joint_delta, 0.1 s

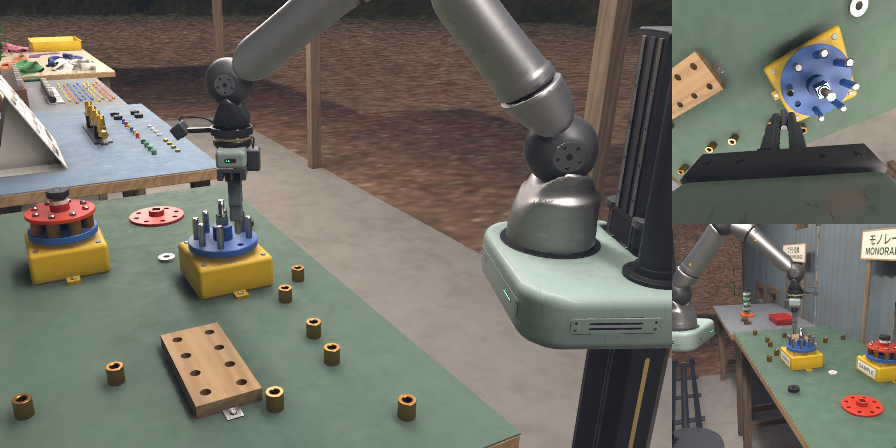R joints 6 33 2 96 -1 51 -6, 579 -42 155, 0 0 -100, 5 -100 0, 10. Torso joints 524. Base. Camera 434 1013 527, -3 -94 -35, -100 3 0

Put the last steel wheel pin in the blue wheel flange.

R523512496502500486474490
